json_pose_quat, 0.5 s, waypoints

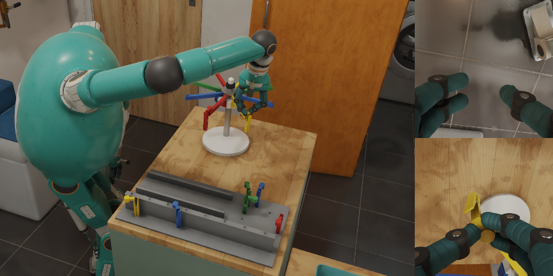R 506 -298 1135, -4 16 -99, -92 38 10, 2, tips 0 -10 144, 12 5 145, -12 12 146. L 66 331 372, -7 -6 -100, -36 -93 8, 30, tips 0 24 146, 12 -23 147, -12 -23 147. Base. Camera 132 -1375 1829, 19 79 -58, 98 -20 5
{"right": {"position": [0.506, -0.298, 1.135], "rotation": [0.025, -0.550, 0.831, 0.077], "gripper": 0.002, "thumb": [0.000, -0.010, 0.144], "index": [0.012, 0.005, 0.145], "middle": [-0.012, 0.012, 0.146]}, "left": {"position": [0.066, 0.331, 0.372], "rotation": [0.038, 0.982, -0.185, -0.031], "gripper": 0.030, "thumb": [0.000, 0.024, 0.146], "index": [0.012, -0.023, 0.147], "middle": [-0.012, -0.023, 0.147]}, "base": [0.000, 0.000, 0.000]}

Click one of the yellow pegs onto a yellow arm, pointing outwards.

{"right": {"position": [0.506, -0.296, 1.119], "rotation": [-0.003, -0.545, 0.838, 0.026], "gripper": 0.000, "thumb": [0.000, 0.018, 0.127], "index": [0.012, -0.016, 0.133], "middle": [-0.012, -0.011, 0.134]}, "left": {"position": [0.067, 0.331, 0.372]}}
